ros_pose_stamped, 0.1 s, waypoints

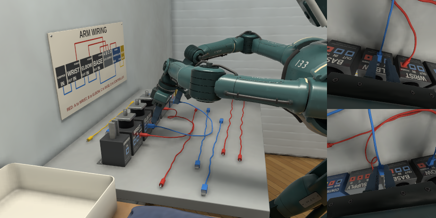R 542 -228 100, 34 1 -94, -1 100 1, 14. L 586 -54 80, 36 1 -93, -2 100 0, 21. Base. Camera 263 921 483, 27 -90 -34, -96 -27 -3
right_pose: {position: {x: 0.5420, y: -0.2276, z: 0.0999}, orientation: {x: -0.005, y: 0.985, z: 0.003, w: 0.173}}
right_gripper: {position: 0.0138}
left_pose: {position: {x: 0.5858, y: -0.0539, z: 0.0800}, orientation: {x: -0.008, y: 0.983, z: 0.001, w: 0.183}}
left_gripper: {position: 0.0208}
base: {forward: 0.0000, left: 0.0000, turn_left: 0.000}

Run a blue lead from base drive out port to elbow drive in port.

right_pose: {position: {x: 0.5473, y: -0.2094, z: 0.0954}, orientation: {x: -0.005, y: 0.985, z: 0.003, w: 0.173}}
right_gripper: {position: 0.0005}
left_pose: {position: {x: 0.5735, y: -0.0349, z: 0.0893}, orientation: {x: -0.040, y: 0.983, z: 0.007, w: 0.178}}
base: {forward: -0.0002, left: -0.0003, turn_left: 0.000}
